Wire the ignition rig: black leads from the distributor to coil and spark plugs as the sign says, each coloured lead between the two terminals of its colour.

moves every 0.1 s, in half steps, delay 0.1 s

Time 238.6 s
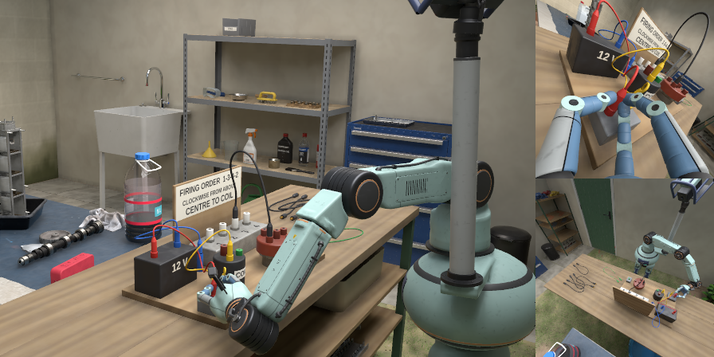C514 R477643562466509594594500534004t500479645i506501647m497500646e547579544

Rt500508495i476488481m521489482
Rt500480500i502504500m494505501
Rt500481499
Rt500480499
Rt500497501i501502500
Rt500506502m497502501
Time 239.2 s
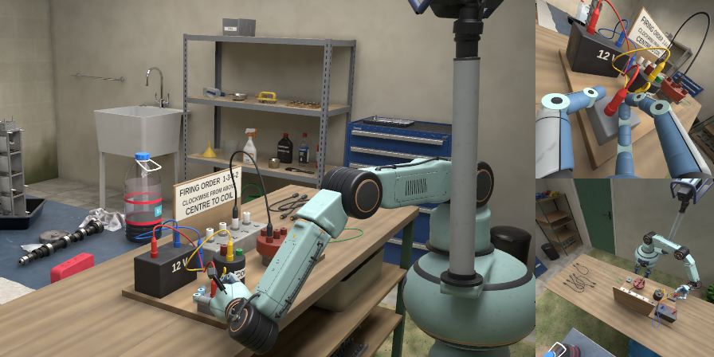C514 R477643562467509594594499534023t500460644i508504647m493504646e547579544

Rt500510502m495502501
Rm494502502
hold
Rm494500502
Rm494499502
Rm494498502
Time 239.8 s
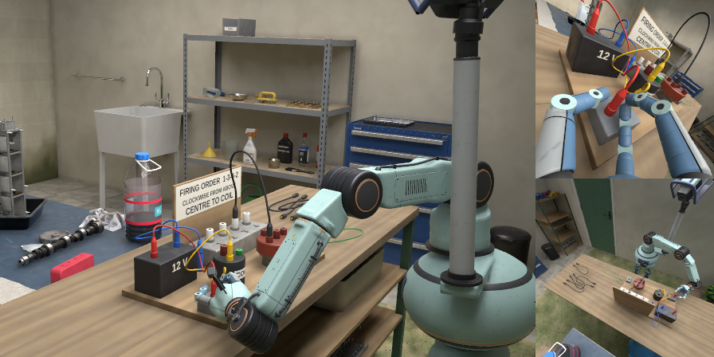C514 R477643562467509594594499534019t500468646i509505647m491506647e547579544

R502502495500498500500m494498501
R515498473501494497500m495497501
R527488453501490497500m496498500
R531452458498492501500m501500500
R526416479490498508500t500499500m504502499
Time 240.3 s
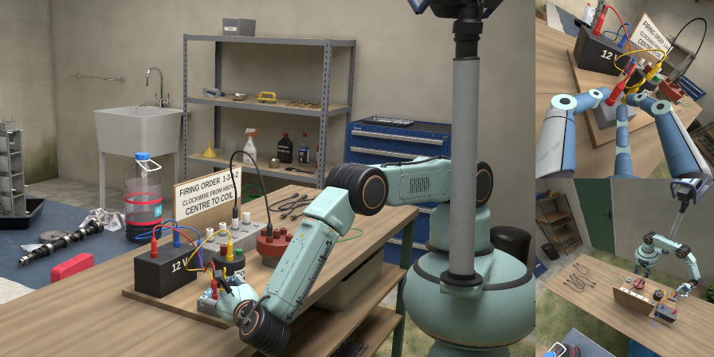C514 R481640555462509592592497538021t500468646i508505647m487503648e549576541

R519396504481508518500m504502499
R513388523473516525500t500499501
R512390536470522529500
R513396544468526529500m501500500
R512406553469528531500
